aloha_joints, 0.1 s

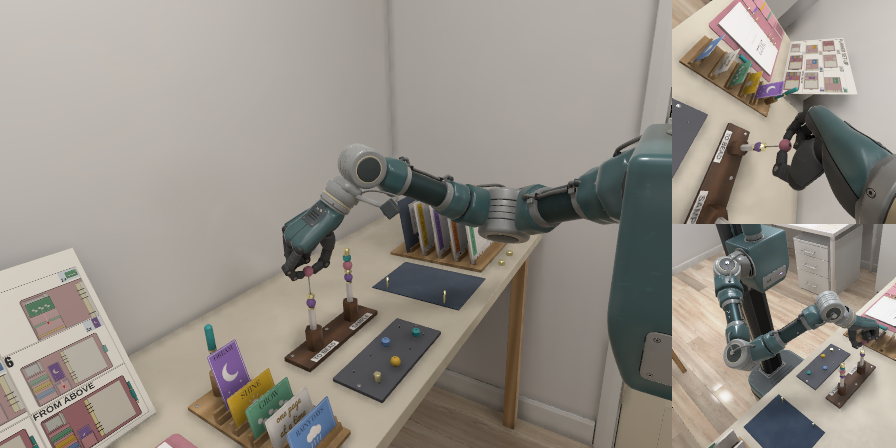R joints 60 32 -49 102 65 -75 -27, 579 -17 150, 32 -8 -95, 25 97 0, 6, tips 18 31 107, 18 61 108, 6 44 68, -10 42 60, -22 40 54. Torso joints 611. Base. Camera 91 488 480, 60 -74 -32, -79 -61 -8
[1.041, 0.558, -0.854, 1.783, 1.139, -1.315, -0.469, 0.07, 0.018, 0.031, 0.107, 0.018, 0.061, 0.108, 0.006, 0.044, 0.068, -0.010, 0.042, 0.060, -0.022, 0.040, 0.054, 0.611, 0.000, 0.000, 0.000]

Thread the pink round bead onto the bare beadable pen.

[1.036, 0.559, -0.855, 1.783, 1.137, -1.311, -0.471, 0.03, 0.018, 0.034, 0.105, 0.019, 0.058, 0.106, 0.006, 0.044, 0.067, -0.011, 0.042, 0.060, -0.021, 0.040, 0.054, 0.611, 0.000, 0.000, 0.000]
